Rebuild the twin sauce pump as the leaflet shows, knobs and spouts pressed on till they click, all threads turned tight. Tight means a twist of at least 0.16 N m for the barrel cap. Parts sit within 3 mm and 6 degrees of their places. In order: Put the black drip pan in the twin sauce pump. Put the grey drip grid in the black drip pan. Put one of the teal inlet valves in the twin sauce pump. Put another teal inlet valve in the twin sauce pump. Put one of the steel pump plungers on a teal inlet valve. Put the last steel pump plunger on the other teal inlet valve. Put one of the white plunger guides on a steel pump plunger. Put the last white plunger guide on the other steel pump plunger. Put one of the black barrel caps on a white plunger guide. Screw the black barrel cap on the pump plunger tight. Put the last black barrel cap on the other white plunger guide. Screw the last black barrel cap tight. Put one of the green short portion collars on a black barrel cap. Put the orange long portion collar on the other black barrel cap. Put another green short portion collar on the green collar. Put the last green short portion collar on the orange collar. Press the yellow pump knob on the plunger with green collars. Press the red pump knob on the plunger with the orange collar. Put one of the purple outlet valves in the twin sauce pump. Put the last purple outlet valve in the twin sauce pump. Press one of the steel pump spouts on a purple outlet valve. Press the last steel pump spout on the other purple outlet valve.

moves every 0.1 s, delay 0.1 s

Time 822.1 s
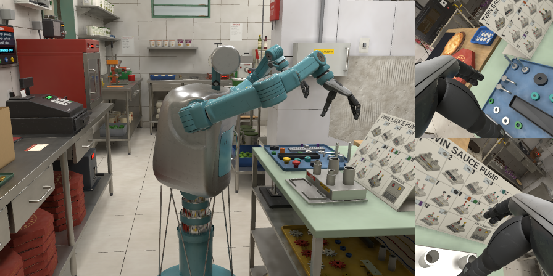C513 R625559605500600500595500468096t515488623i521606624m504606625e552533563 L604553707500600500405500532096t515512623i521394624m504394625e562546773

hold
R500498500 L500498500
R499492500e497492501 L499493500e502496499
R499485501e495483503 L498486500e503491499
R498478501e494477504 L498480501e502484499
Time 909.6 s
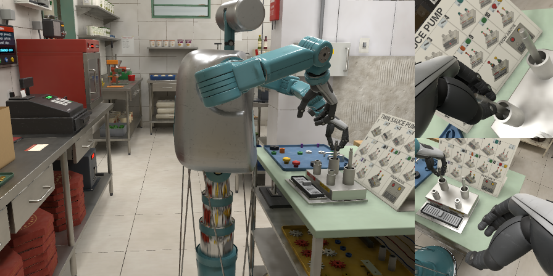C513 R576548529464583543593533514040t515519625i521574625m504574625e507520475 L626592609500600500402500521005t515465624i524446625m506444625e592539688

L500501500t500501500i500498500m500498500
Lt500502500i500498500m500497500
L500501500t500502500i500497500m500497500
Lt500508500i500489500m500492500
Li500490500
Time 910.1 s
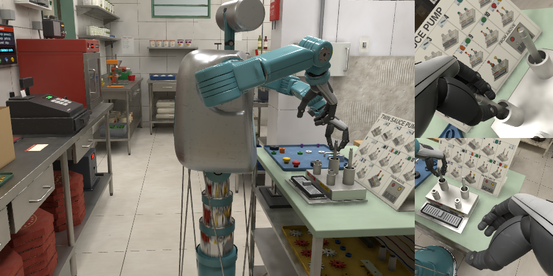C513 R576548529464583543593533514040t515519625i521574625m504574625e507520475 L626593609500600500402500521014t515469624i524441625m506439625e592539688

hold
Lt500501500
Lt500499500
hold
hold
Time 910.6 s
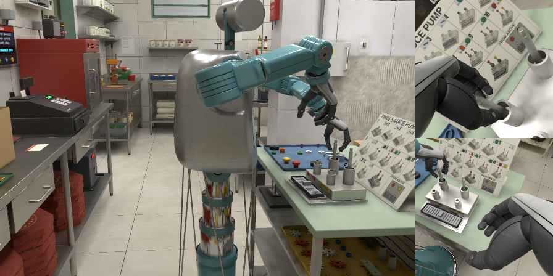C513 R576548529464583543593533514040t515519625i521574625m504574625e507520475 L626593609500600500402500521024t515473624i524434625m506434625e592539688

L500489500t500505500i500494500m500494500
L500479501t500508500i500492500m500491500
L501477504500499500500i500493500
L502481510500498500500e501486508
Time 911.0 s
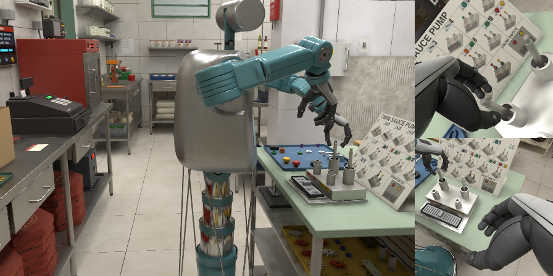C513 R576548529464583543593533514040t515519625i521574625m504574625e507520475 L626586610500600500402500520038t515479624i524427625m506426625e592536689

L505489526501497500500m500499500
L508498541500495500500
L510504550500493500500
L510508554500492500500
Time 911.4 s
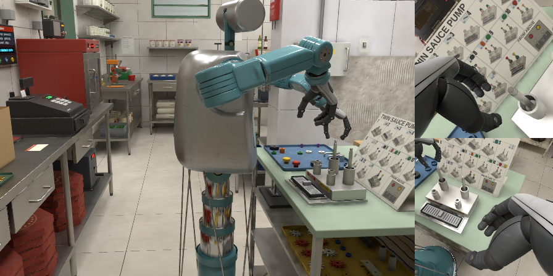C513 R576548529464583543593533514040t515519625i521574625m504574625e507520475 L629584626500600500401500513040t515481624i524425625m506425626e588533701

L511511554500492500500e479500537
L510512553500493500500e478498534
L511512553500493500500
L510513554500492500500
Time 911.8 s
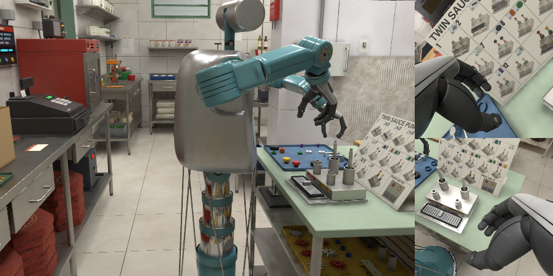C513 R576548529464583543593533514040t515519625i521574625m504574625e507520475 L633589648500600500400500502040t515481624i524425625m506425626e579534716

L510513554501492500500
L510514553501493500500
L510514553500493500500e478498520
L510514553500492500500e479497518
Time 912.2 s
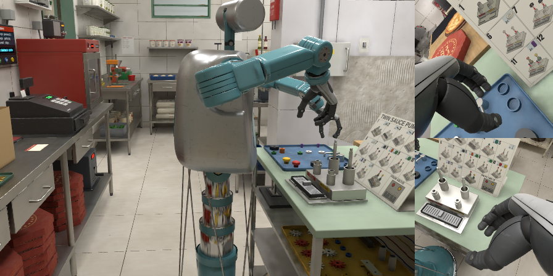C513 R576548529464583543593533514040t515519625i521574625m504574625e507520475 L638595671500600500400500491040t515481624i524425625m506425626e568534727

L510514553500492500500e481498515
L510515553500493500500e483501512
L511516553500493499500e485501510
L511516553500492499500e489501507
